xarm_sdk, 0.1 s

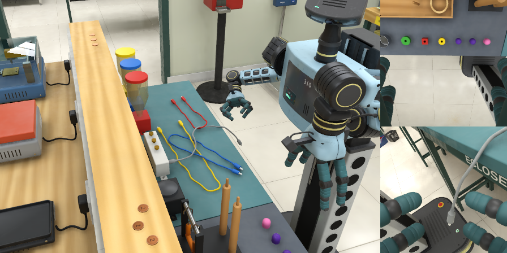R 158 -344 801, 30 88 -38, 83 -43 -35, 39, tips 19 -27 112, 19 27 112, -19 28 112, -19 -28 112. L 359 414 1167, 0 0 -100, 0 -100 0, 112, tips 19 66 131, 19 -66 131, -19 -66 131, -19 66 131. Base. Camera 781 863 1690, -26 -78 -57, -95 31 1
right.set_servo_cartesian([157.9, -343.8, 801.2, -137.5, -58.9, 24.4])
right.set_gripper_position(295)
right.move_thumb(18.6, -27.4, 111.7)
right.move_index(18.6, 27.5, 112.0)
right.move_middle(-18.6, 28.0, 112.2)
right.move_ring(-18.6, -28.0, 112.2)
left.set_servo_cartesian([358.7, 414.0, 1167.3, 179.9, 0.1, 0.0])
left.set_gripper_position(850)
left.move_thumb(18.6, 66.1, 131.1)
left.move_index(18.6, -66.1, 131.0)
left.move_middle(-18.6, -66.1, 131.0)
left.move_ring(-18.6, 66.1, 131.0)
base.move(0.0, 0.0, 0.0)

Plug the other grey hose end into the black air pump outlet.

right.set_servo_cartesian([145.9, -336.2, 750.3, -130.8, -59.7, 4.5])
right.set_gripper_position(294)
right.move_thumb(18.6, -27.6, 111.7)
right.move_index(18.6, 27.4, 112.1)
right.move_middle(-18.6, 28.2, 112.1)
right.move_ring(-18.6, -28.2, 112.1)
left.set_servo_cartesian([358.6, 414.7, 1167.0, 179.9, 0.1, 0.0])
base.move(0.1, 0.1, 0.0)
